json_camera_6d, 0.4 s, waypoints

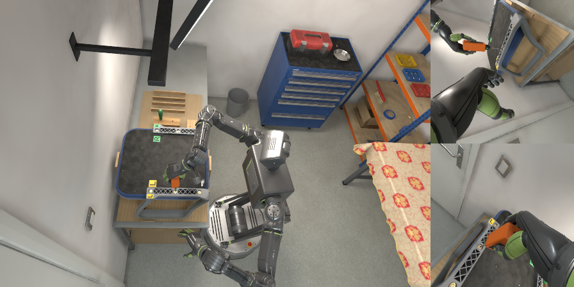R -199 183 1356, -12 51 85, -97 10 -20, 36, tips 15 22 124, 22 72 126, 4 74 125, -13 65 121, -27 68 109. L -137 467 1256, -68 46 57, 14 85 -52, 73, tips 15 -3 125, 21 -91 126, 4 -91 125, -13 -91 122, -27 -92 108. Base. Camera 2486, 13 -52 -84
{"right": {"position": [-0.199, 0.183, 1.356], "rotation": [0.191, 0.855, -0.481, -0.974, 0.104, -0.202], "gripper": 0.036, "thumb": [0.015, 0.022, 0.124], "index": [0.022, 0.072, 0.126], "middle": [0.004, 0.074, 0.125], "ring": [-0.013, 0.065, 0.121], "little": [-0.027, 0.068, 0.109]}, "left": {"position": [-0.137, 0.467, 1.256], "rotation": [0.722, 0.273, 0.636, 0.136, 0.845, -0.517], "gripper": 0.073, "thumb": [0.015, -0.003, 0.125], "index": [0.021, -0.091, 0.126], "middle": [0.004, -0.091, 0.125], "ring": [-0.013, -0.091, 0.122], "little": [-0.027, -0.092, 0.108]}, "base": [0.000, 0.000, 0.000]}

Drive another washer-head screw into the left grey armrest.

{"right": {"position": [-0.199, 0.187, 1.363], "rotation": [0.191, 0.855, -0.481, -0.974, 0.104, -0.202], "gripper": 0.021, "thumb": [0.019, 0.064, 0.106], "index": [0.020, 0.046, 0.117], "middle": [0.004, 0.059, 0.121], "ring": [-0.012, 0.061, 0.120], "little": [-0.027, 0.068, 0.109]}, "left": {"position": [-0.137, 0.467, 1.256], "rotation": [0.722, 0.274, 0.635, 0.136, 0.845, -0.518], "gripper": 0.073, "thumb": [0.015, -0.002, 0.125], "index": [0.021, -0.091, 0.126], "middle": [0.004, -0.091, 0.125], "ring": [-0.013, -0.091, 0.121], "little": [-0.027, -0.092, 0.108]}, "base": [0.000, 0.000, 0.000]}
